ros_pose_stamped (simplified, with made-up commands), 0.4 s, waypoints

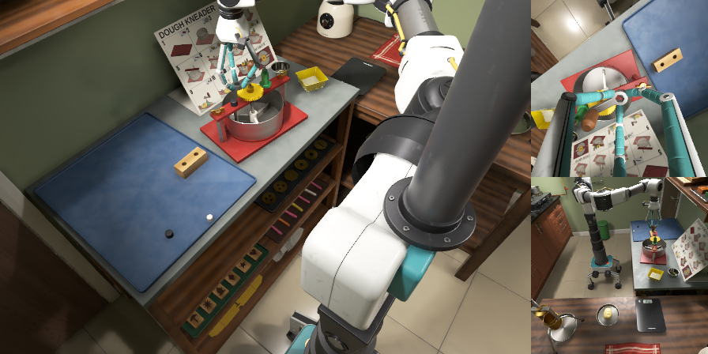R 584 -340 1058, 3 3 -100, 89 46 4, 21, tips 0 -16 198, 15 9 198, -15 9 199. Base. Camera -32 250 1677, 42 -47 -78, -78 -63 -5
pose: {position: {x: 0.5837, y: -0.3399, z: 1.0577}, orientation: {x: 0.521, y: 0.853, z: 0.019, w: 0.004}}
gripper: {position: 0.0207}
thumb: {thumb_x: 0.0000, thumb_y: -0.0156, thumb_z: 0.1980}
index: {index_x: 0.0148, index_y: 0.0090, index_z: 0.1983}
middle: {middle_x: -0.0149, middle_y: 0.0088, middle_z: 0.1986}
base: {forward: 0.0000, left: 0.0000, turn_left: 0.000}

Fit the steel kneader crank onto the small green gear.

pose: {position: {x: 0.6094, y: -0.4819, z: 1.0773}, orientation: {x: 0.529, y: 0.848, z: 0.021, w: 0.010}}
gripper: {position: 0.0200}
thumb: {thumb_x: 0.0000, thumb_y: 0.0089, thumb_z: 0.1887}
index: {index_x: -0.0170, index_y: -0.0100, index_z: 0.1834}
middle: {middle_x: 0.0181, middle_y: -0.0110, middle_z: 0.1817}
base: {forward: -0.0001, left: 0.0000, turn_left: 0.000}
